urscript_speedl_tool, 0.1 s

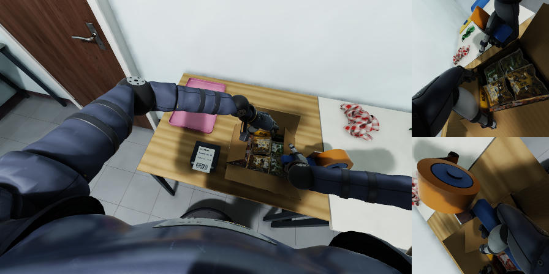R 371 598 279, 24 26 93, 33 88 -33, 0, tips -8 19 122, 19 32 84, 6 29 78, -8 24 74, -19 27 72. L 228 601 359, 10 99 11, -99 9 5, 96, tips 15 13 122, 21 -105 124, 4 -106 125, -13 -107 121, -28 -104 102. Base. Head 7 60. Camera 758, 0 87 50, 100 0 0

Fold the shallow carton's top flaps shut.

speedl(in_tool([-0.070, 0.073, 0.025, 0.00, 0.00, 0.00]), a=5) # right
rq_move(255) # right
set_thumb([0.000, 0.000, 0.000]) # right
set_index([0.000, 0.000, 0.000]) # right
set_middle([0.000, 0.000, 0.000]) # right
set_ring([0.000, 0.000, 0.000]) # right
set_little([0.000, 0.000, 0.000]) # right
speedl(in_tool([0.013, -0.083, 0.103, 0.00, 0.00, 0.00]), a=5) # left
rq_move(0) # left
set_thumb([0.000, 0.000, 0.000]) # left
set_index([0.000, 0.000, 0.000]) # left
set_middle([0.000, 0.000, 0.000]) # left
set_ring([0.000, 0.000, 0.000]) # left
set_little([0.000, 0.000, 0.000]) # left
set_base([0.000, 0.000, 0.00])
set_head([0.00, 0.00])
